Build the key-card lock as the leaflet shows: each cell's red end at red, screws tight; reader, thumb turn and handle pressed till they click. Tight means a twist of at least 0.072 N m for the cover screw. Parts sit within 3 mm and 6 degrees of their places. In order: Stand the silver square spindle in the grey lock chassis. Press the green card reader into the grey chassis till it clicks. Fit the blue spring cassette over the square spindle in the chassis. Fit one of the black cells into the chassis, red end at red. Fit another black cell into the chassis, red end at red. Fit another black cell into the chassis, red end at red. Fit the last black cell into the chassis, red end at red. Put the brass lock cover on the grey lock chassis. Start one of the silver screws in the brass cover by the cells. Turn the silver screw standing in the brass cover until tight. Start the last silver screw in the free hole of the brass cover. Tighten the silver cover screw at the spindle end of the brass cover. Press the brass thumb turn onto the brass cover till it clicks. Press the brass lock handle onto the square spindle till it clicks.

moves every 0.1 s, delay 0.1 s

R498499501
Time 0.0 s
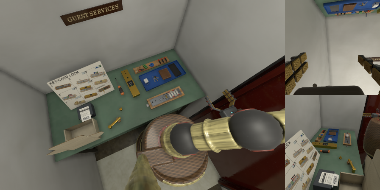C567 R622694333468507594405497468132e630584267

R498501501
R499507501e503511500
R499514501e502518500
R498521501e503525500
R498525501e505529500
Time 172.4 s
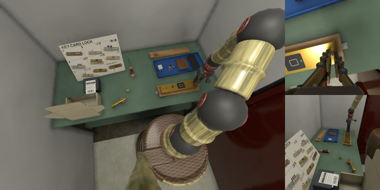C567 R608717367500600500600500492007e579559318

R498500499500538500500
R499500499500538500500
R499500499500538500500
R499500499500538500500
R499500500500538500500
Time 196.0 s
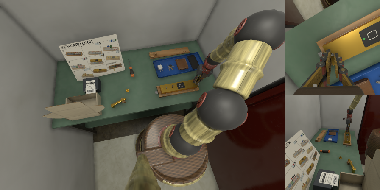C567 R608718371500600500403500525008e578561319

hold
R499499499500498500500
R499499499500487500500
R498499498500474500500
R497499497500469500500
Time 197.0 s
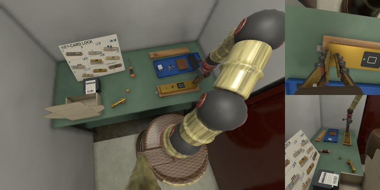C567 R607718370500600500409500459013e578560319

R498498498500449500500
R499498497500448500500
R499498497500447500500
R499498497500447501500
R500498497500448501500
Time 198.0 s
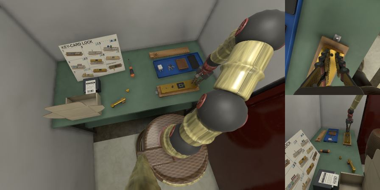C567 R607718368500600500566500425013e578560318

R501499498500447500500
R501499498500447500500
R502498499501448500500
R502498500501448500500
R501498501500447499500
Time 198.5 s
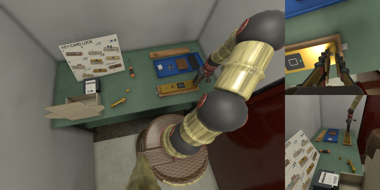C567 R608718368499600500600501510013e579560318

R500498501500447499500
R500498501500447500500
R500498500500448500500
R500499500501448500500
R499499501501448500500
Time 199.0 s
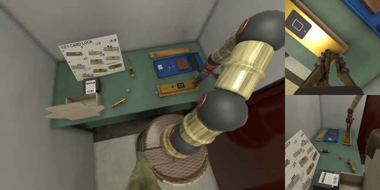C567 R609718369500600499550501587013e579560318

R499498501500450500500
R500499501500453500500
R500499501500459500500
R499499500500463500500
R498499500500465500500
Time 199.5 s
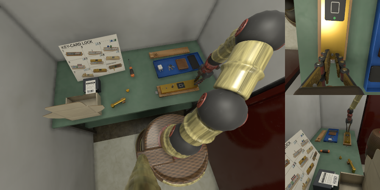C567 R609718370500600500473500596013e579561319

R498499500501468500500
R499499500501480500500
R499499499500492500500
hold
hold
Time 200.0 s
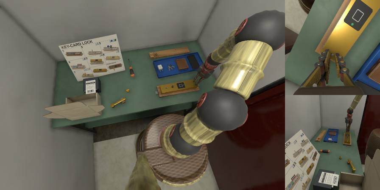C567 R609718370500600500429500571013e579561319

R500499499500500500493
R500499499500500500493
R500499499500501500493
hold
hold
R499499499500500500490
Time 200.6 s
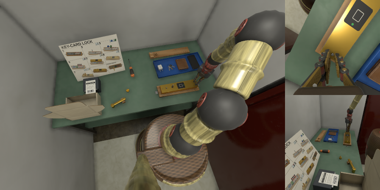C567 R609718370500600499429500571010e579561319

hold
hold
hold
hold
R499499498501508499500
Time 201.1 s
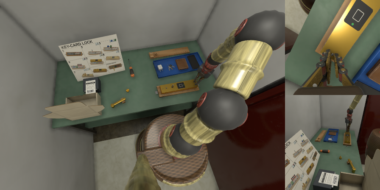C567 R609718370500600499429500571007e579561319

R500499498501522499500
R500499497500532500500
R501499497500535501500
R500499497500536500500
R500499497500536500500
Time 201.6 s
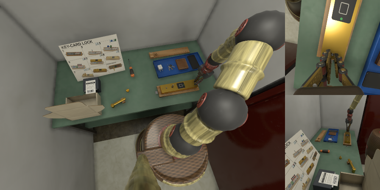C567 R609718370500600500456500590007e579561319

R500499497500536500500
R500499497499536500500
R500499497499536500500
R499499497500536500500
R499499497500536499500
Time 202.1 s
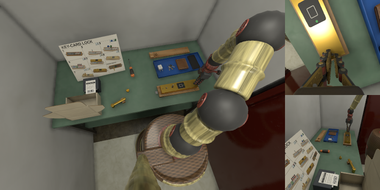C567 R610718369500600500526500596007e580561318

R499499497500536500500
R499499497500536500500
R499499497500536500500
R499499497500536500500
R498499498500536500500
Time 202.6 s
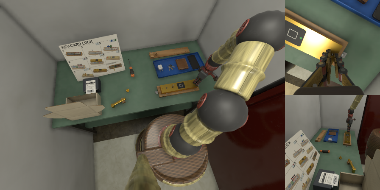C567 R609718368500600500580500560007e579560318

R498499498500536500500
R498499498500536500500
R498499498500536500500
R498499498500536500500
R498499498500536500500
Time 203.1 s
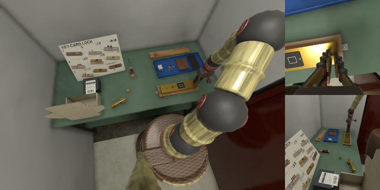C567 R608718367500600500600500500007e579560318

R498499499500536500500
R498499499500536500500
R498499499500536500500
R499499499500536500500
R499499499500536500500
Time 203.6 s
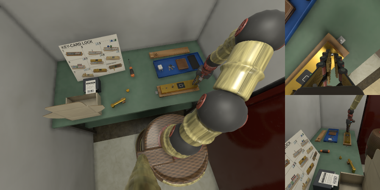C567 R607718368500600500579500439007e578560318

R499499499500537500500
R499499500500537500500
R499499500500536500500
R499499500500536500500
R499499500500536500500
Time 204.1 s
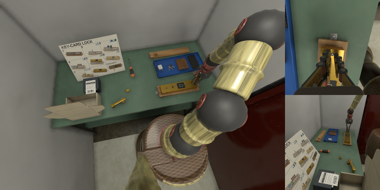C567 R606718368500600500526500403007e578560318

R500499500500536500500
R500499500500536500500
R500499500500536500500
R500499500500536500500
R500499500500536500500
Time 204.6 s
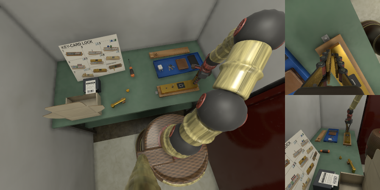C567 R606718370500600500462500408007e578560319

R500499500500536500500
R501499499500536500500
R501499499500536500500
R501499499500537500500
R501499499500537500500
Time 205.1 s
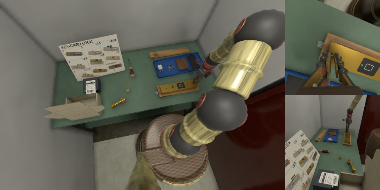C567 R607718370500600500414500450007e578561319

R501499499500536500500
R501499499500536500500
R501499499500536500500
R501499498500528500500
R500499499500514500500
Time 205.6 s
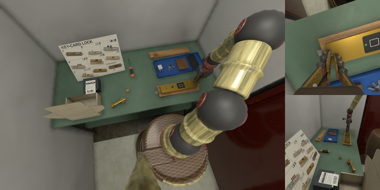C567 R608718371500600500401500513007e578561319

hold
hold
R499499499500500500510
R499499499500500500506
hold
hold
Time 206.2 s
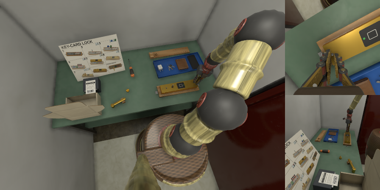C567 R608718371500600500403500526007e578561319

hold
hold
R499499499500497500500
R499499498500486500500
R498499498500475500500
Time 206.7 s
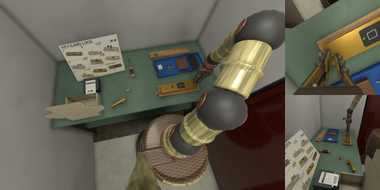C567 R608718371500600500403500525013e578561319

R497499498500469500500
R497499498500468500500
R498499497500466500500
R498498496500463500500
R497498497500457500500
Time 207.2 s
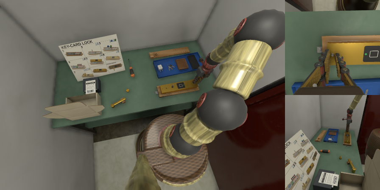C567 R607718370500600500404500473014e578561319

R497498498500451500500
R498499498500448500500
R499499497500447501500
R499499496500447501500
R499499496501448500500
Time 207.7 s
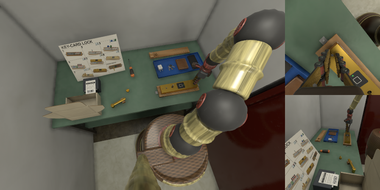C567 R607718369500600499459500409014e578560319

R500499497501448500500
R500498497500447500500
R501498497500447500500
R501498498500448500500
R501499498500448500500
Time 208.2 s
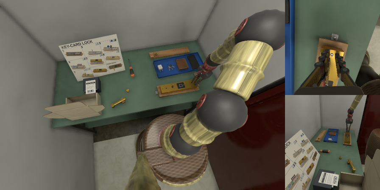C567 R607718368500600500550500413013e578560318

R501499498500447500500
R501498498500447500500
R502498499500448500500
R502499500501448500500
R501499500501447500500
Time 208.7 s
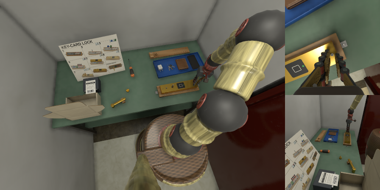C567 R608718368500600499600500490013e579560318

R501498500500447499500
R501498500500447499500
R500499501500448500500
R500499501500448500500
R499498501500448500500
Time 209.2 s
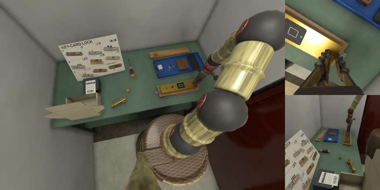C567 R609718368500600499566500575013e579560318

R499498500500448500500
R499499500501450500500
R500499501501453500500
R499499501500458500500
R500499501500463500500
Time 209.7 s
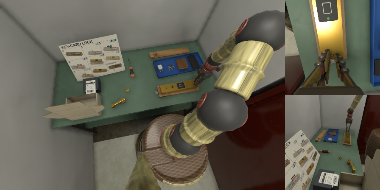C567 R609718369500600500489500599013e579561318

R499499501500465500500
R498500500500468500500
R498500500500479500500
hold
hold
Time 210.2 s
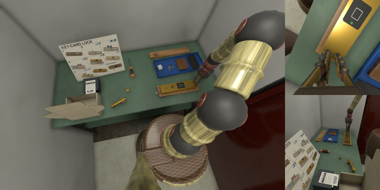C567 R609718371500600500430500572013e579561319

Re503498506
hold
hold
R499499498500501500493
R499499498500501500493
R499499498500501500493
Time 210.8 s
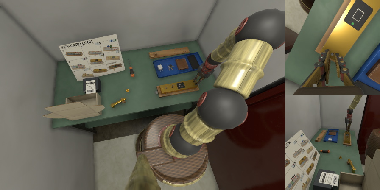C567 R609718370500600499429500571013e579561320

hold
hold
R499499499500500500494
hold
hold
hold
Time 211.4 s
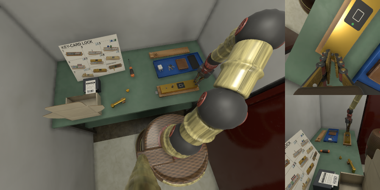C567 R609718370500600499429501571008e579561320

hold
R500499499501503500500
R500499498501514500500
R501499498500526500500
R501499498500533500500
R501499497500534500500
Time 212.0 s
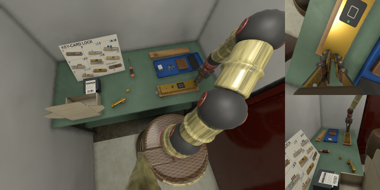C567 R609718370500600500444500583008e580561320

R500499497500534499500
R500499497500535499500
R500499497500535500500
R500499497500534500500
R500499497500534500500
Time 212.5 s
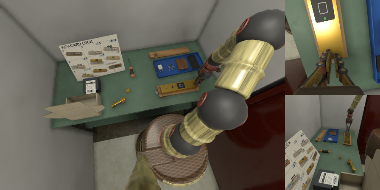C567 R610718369500600500497500600008e580560319

R500499497500534500500
R500499497500534500500
R499499497500534500500
R499499497500535500500
R499499497499535500500
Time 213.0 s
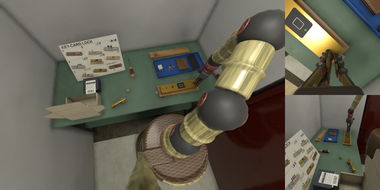C567 R609718368500600500561500580008e580560318

R499499497499534500500
R499499497500534500500
R499499497500534499500
R498499498500535500500
R498499498500535500500
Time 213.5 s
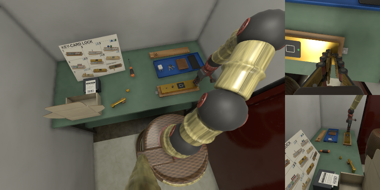C567 R609718367500600500596500529008e580560318

R498499498500534500500
R498499498500534500500
R498499498500532500500
R499499498500521500500
hold
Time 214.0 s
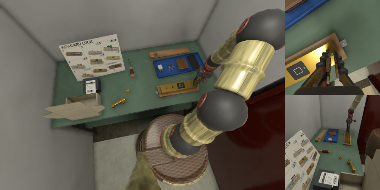C567 R608718367500600500595500469008e579559318

hold
hold
R501499498500500500506
hold
hold
